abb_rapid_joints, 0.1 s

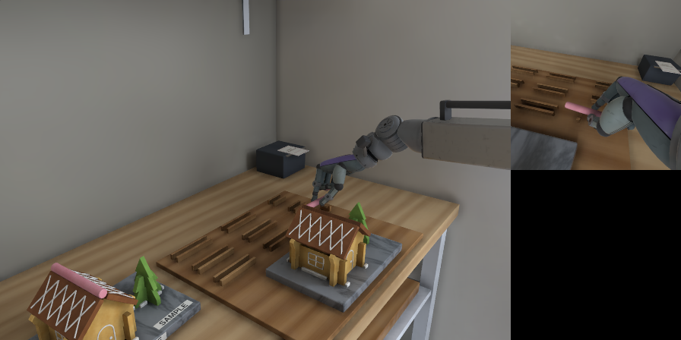R joints 19 80 293 42 -52 -18, 897 -153 61, 8 53 -85, 99 -15 0, 0, tips 15 38 121, 16 62 122, 7 32 75, -8 28 67, -17 30 59. Torso joints 695. Base. Camera 433 658 506, 59 -72 -37, -78 -63 -2
MoveAbsJ [19.5,80.3,292.7,42.4,-51.9,-18.4], vmax, fine, tool0;
g_MoveTo 0.0;
Set_thumb [15.3,38.4,120.9];
Set_index [15.8,62.3,122.2];
Set_middle [6.7,31.8,74.9];
Set_ring [-7.9,28.3,67.1];
Set_little [-16.8,30.4,58.5];
Set_torso [694.8];
Set_base [0.0,0.0,0.0];

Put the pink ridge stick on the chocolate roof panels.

MoveAbsJ [17.0,81.2,249.5,35.6,-45.1,-5.3], vmax, fine, tool0;
Set_thumb [15.8,47.3,117.8];
Set_index [17.0,53.6,120.3];
Set_middle [6.6,31.4,72.0];
Set_ring [-8.0,28.8,64.6];
Set_little [-16.4,31.0,57.6];
Set_base [0.2,0.1,0.0];
